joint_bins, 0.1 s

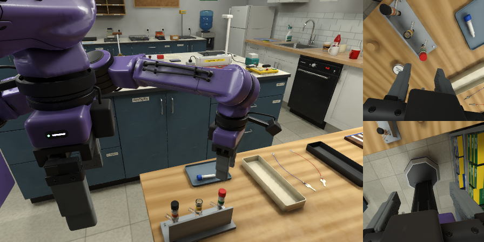R joints 143 34 73 114 101 107 -142, 351 -74 336, 0 0 -100, 0 -100 0, 94. L joints 106 7 72 49 -34 -107 -150, 629 60 195, 1 0 -100, 69 73 0, 46. Torso joints 768. Camera 418 -308 544, 22 86 -47, 97 -25 0

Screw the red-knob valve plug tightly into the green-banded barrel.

128 128 128 128 128 128 128 255 129 127 128 126 129 127 128 125 128
